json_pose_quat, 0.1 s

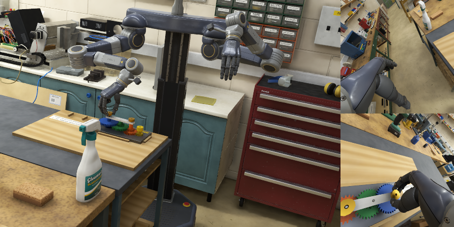R 433 -206 102, 0 0 -100, 63 -78 0, 20, tips 15 27 124, 24 61 126, 6 63 125, -10 43 56, -22 42 51. L 448 276 360, 0 0 -100, -100 0 0, 96, tips 15 12 123, 21 -106 124, 4 -106 125, -13 -107 122, -28 -104 102. Base. Camera 2034 262 724, -93 -11 -34, -16 98 11
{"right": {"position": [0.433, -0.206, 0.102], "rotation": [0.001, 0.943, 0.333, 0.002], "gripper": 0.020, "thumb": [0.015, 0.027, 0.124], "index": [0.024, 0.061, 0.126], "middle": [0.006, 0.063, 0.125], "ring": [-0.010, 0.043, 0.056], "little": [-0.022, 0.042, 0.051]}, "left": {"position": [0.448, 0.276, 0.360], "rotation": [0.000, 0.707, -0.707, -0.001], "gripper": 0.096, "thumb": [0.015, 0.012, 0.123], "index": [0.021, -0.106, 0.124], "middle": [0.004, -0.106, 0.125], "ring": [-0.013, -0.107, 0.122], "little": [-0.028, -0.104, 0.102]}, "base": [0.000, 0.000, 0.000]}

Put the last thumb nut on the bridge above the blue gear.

{"right": {"position": [0.431, -0.205, 0.102], "rotation": [0.002, 0.938, 0.347, -0.002], "gripper": 0.006, "thumb": [0.016, 0.029, 0.124], "index": [0.024, 0.060, 0.125], "middle": [0.006, 0.062, 0.125], "ring": [-0.010, 0.044, 0.056], "little": [-0.021, 0.042, 0.051]}, "left": {"position": [0.448, 0.277, 0.360], "rotation": [0.000, 0.707, -0.707, 0.000]}}
